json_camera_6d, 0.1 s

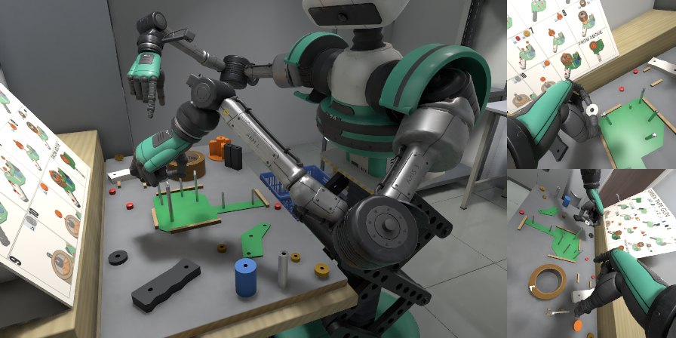R -255 -161 866, 0 90 43, 0 43 -90, 72, tips 15 -12 123, 16 106 124, 6 44 75, -10 40 66, -21 39 60. L -185 25 661, -8 74 66, 96 -12 26, 12, tips 18 -27 106, 18 -62 108, 6 -44 66, -10 -41 59, -21 -41 53. Base. Camera 440, -1 -90 -43
{"right": {"position": [-0.255, -0.161, 0.866], "rotation": [1.000, -0.001, -0.005, -0.004, 0.431, -0.902], "gripper": 0.072, "thumb": [0.015, -0.012, 0.123], "index": [0.016, 0.106, 0.124], "middle": [0.006, 0.044, 0.075], "ring": [-0.010, 0.040, 0.066], "little": [-0.021, 0.039, 0.060]}, "left": {"position": [-0.185, 0.025, 0.661], "rotation": [-0.274, -0.656, 0.703, 0.958, -0.123, 0.258], "gripper": 0.012, "thumb": [0.018, -0.027, 0.106], "index": [0.018, -0.062, 0.108], "middle": [0.006, -0.044, 0.066], "ring": [-0.010, -0.041, 0.059], "little": [-0.021, -0.041, 0.053]}, "base": [0.000, 0.000, 0.000]}

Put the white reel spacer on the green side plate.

{"right": {"position": [-0.255, -0.161, 0.866], "rotation": [1.000, -0.001, -0.005, -0.004, 0.432, -0.902], "gripper": 0.072, "thumb": [0.015, -0.012, 0.123], "index": [0.016, 0.106, 0.124], "middle": [0.006, 0.044, 0.075], "ring": [-0.010, 0.041, 0.067], "little": [-0.021, 0.039, 0.060]}, "left": {"position": [-0.184, 0.017, 0.667], "rotation": [0.008, -0.676, 0.737, 1.000, 0.004, -0.007], "gripper": 0.000, "thumb": [0.017, -0.028, 0.105], "index": [0.018, -0.057, 0.106], "middle": [0.006, -0.044, 0.064], "ring": [-0.010, -0.042, 0.057], "little": [-0.021, -0.041, 0.053]}, "base": [0.000, 0.000, 0.000]}
